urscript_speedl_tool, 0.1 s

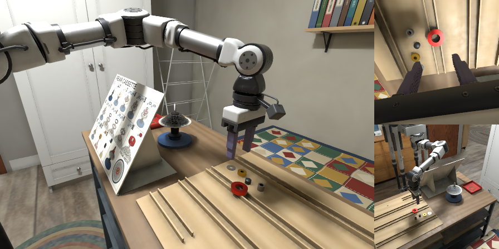R 143 242 428, -1 100 0, -79 0 -62, 56. Base. Camera 377, 1 38 93, 100 -3 0

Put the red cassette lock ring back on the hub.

speedl(in_tool([0.039, 0.003, 0.163, 0.00, -0.02, 0.11]), a=5)
rq_move(125)
set_base([0.000, 0.000, 0.00])
